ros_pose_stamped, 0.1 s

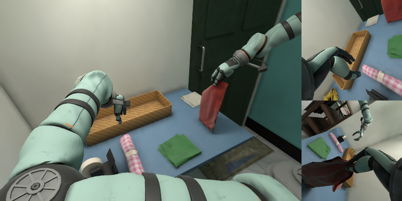R 527 -51 1034, 32 23 -92, 4 97 25, 0, tips 14 35 105, 19 44 106, 3 38 105. L 549 364 1009, 0 0 -100, -87 50 0, 35, tips 13 -16 104, 18 -63 106, 4 -63 105. Base. Camera 86 427 1370, 77 -31 -56, -42 -91 -8
right_pose: {position: {x: 0.5268, y: -0.0512, z: 1.0338}, orientation: {x: 0.043, y: 0.979, z: 0.123, w: 0.158}}
right_gripper: {position: 0.0000}
right_thumb: {thumb_x: 0.0143, thumb_y: 0.0346, thumb_z: 0.1053}
right_index: {index_x: 0.0188, index_y: 0.0444, index_z: 0.1061}
right_middle: {middle_x: 0.0026, middle_y: 0.0383, middle_z: 0.1055}
left_pose: {position: {x: 0.5486, y: 0.3645, z: 1.0093}, orientation: {x: 0.499, y: -0.866, z: 0.001, w: 0.002}}
left_gripper: {position: 0.0345}
left_thumb: {thumb_x: 0.0126, thumb_y: -0.0156, thumb_z: 0.1045}
left_index: {index_x: 0.0180, index_y: -0.0627, index_z: 0.1055}
left_middle: {middle_x: 0.0036, middle_y: -0.0628, middle_z: 0.1055}
base: {forward: 0.0000, left: 0.0000, turn_left: 0.000}

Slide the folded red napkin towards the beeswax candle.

right_pose: {position: {x: 0.5241, y: -0.0301, z: 1.0465}, orientation: {x: 0.029, y: 0.983, z: 0.090, w: 0.157}}
right_thumb: {thumb_x: 0.0154, thumb_y: 0.0577, thumb_z: 0.0949}
right_index: {index_x: 0.0159, index_y: 0.0277, index_z: 0.0985}
right_middle: {middle_x: 0.0046, middle_y: 0.0304, middle_z: 0.1009}
left_pose: {position: {x: 0.5486, y: 0.3642, z: 1.0095}, orientation: {x: 0.499, y: -0.866, z: 0.001, w: 0.001}}
left_gripper: {position: 0.0347}
left_thumb: {thumb_x: 0.0128, thumb_y: -0.0154, thumb_z: 0.1045}
left_index: {index_x: 0.0180, index_y: -0.0628, index_z: 0.1055}
left_middle: {middle_x: 0.0036, middle_y: -0.0629, middle_z: 0.1054}
base: {forward: -0.0001, left: -0.0002, turn_left: 0.000}
